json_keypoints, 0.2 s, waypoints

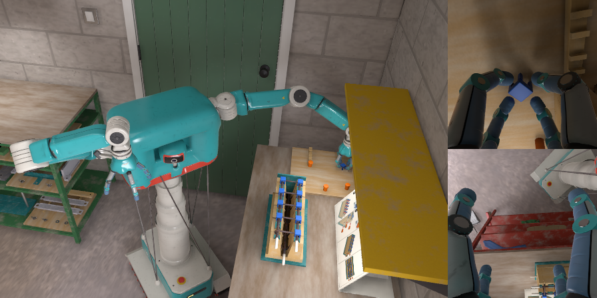R 323 -267 369, 0 1 -100, 0 100 1, 126, tips 0 -73 123, 72 0 123, 0 72 123, -72 0 123. L 361 749 38, -1 0 -100, 10 99 0, 34, tips 0 24 123, 23 0 123, 0 -23 123, -24 0 123. Base. Camera 1306 -509 1287, -67 41 -62, 52 86 1
{"right": {"points": [323.3, -267.7, 488.5, 322.8, -339.6, 367.8, 322.7, -193.5, 369.3], "thumb": [0.0, -72.6, 123.2], "index": [72.4, 0.0, 123.3], "middle": [0.0, 72.4, 123.3], "ring": [-72.4, 0.0, 123.3]}, "left": {"points": [361.8, 749.1, 158.4, 363.6, 775.6, 38.4, 357.9, 722.4, 38.5], "thumb": [0.0, 23.6, 122.8], "index": [23.1, 0.0, 123.2], "middle": [0.0, -23.3, 123.2], "ring": [-23.6, 0.0, 123.3]}, "base": [0.0, 0.0, 0.000]}

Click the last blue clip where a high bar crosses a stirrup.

{"right": {"points": [323.3, -267.7, 488.5, 322.8, -339.6, 367.8, 322.6, -193.5, 369.3], "middle": [0.0, 72.3, 123.3], "ring": [-72.3, 0.0, 123.3]}, "left": {"points": [360.5, 747.8, 159.1, 362.3, 774.6, 39.1, 356.7, 721.1, 39.2], "thumb": [0.0, 23.0, 122.8], "index": [23.4, 0.0, 123.3], "ring": [-24.2, 0.0, 123.1]}, "base": [-0.1, 0.0, 0.000]}
